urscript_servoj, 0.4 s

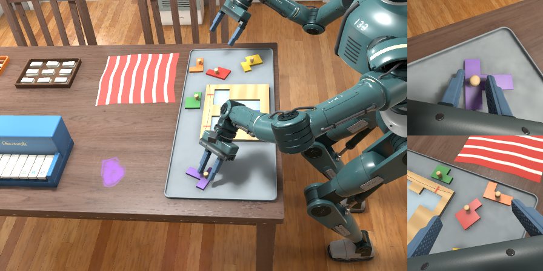R joints 24 31 1 108 -124 89 -21, 528 -271 147, 54 43 -72, 62 -79 -1, 110. L joints 89 36 -119 94 -132 81 124, 546 290 34, 40 52 -75, 78 -62 -1, 33. Torso joints 328. Base. Camera 393 1077 1073, 12 -67 -74, -99 -9 -8
servoj([0.4177, 0.5481, 0.0258, 1.8794, -2.1621, 1.5617, -0.3642]) # right
rq_move(0) # right
servoj([1.5489, 0.6260, -2.0693, 1.6406, -2.2998, 1.4157, 2.1582]) # left
rq_move(178) # left
set_torso([0.328])
set_base([0.000, 0.000, 0.0000])

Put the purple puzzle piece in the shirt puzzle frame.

servoj([1.5434, 0.6273, -2.0709, 1.6314, -2.3049, 1.4061, 2.1552]) # left
rq_move(255) # left
